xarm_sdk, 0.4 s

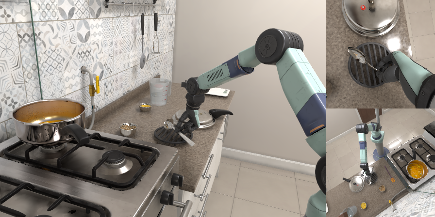R 696 88 47, 17 64 -75, 12 -77 -63, 0, tips 15 40 124, 24 55 125, 6 54 124, -10 43 56, -22 42 51. Camera -273 633 573, 84 -41 -36, -42 -91 4
arm.set_servo_cartesian([695.9, 87.7, 46.8, -140.0, -12.0, -1.2])
arm.set_gripper_position(0)
arm.move_thumb(15.1, 40.0, 124.0)
arm.move_index(24.4, 54.6, 125.0)
arm.move_middle(6.3, 54.1, 124.0)
arm.move_ring(-10.1, 42.9, 55.9)
arm.move_little(-22.0, 42.1, 50.9)

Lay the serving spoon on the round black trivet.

arm.set_servo_cartesian([695.9, 87.6, 47.2, -140.0, -12.1, -1.1])
arm.set_gripper_position(190)
arm.move_thumb(15.2, 27.5, 124.1)
arm.move_index(24.3, 66.1, 125.2)
arm.move_middle(6.3, 64.2, 125.1)
arm.move_ring(-10.1, 41.4, 59.9)
arm.move_little(-21.5, 40.6, 53.4)
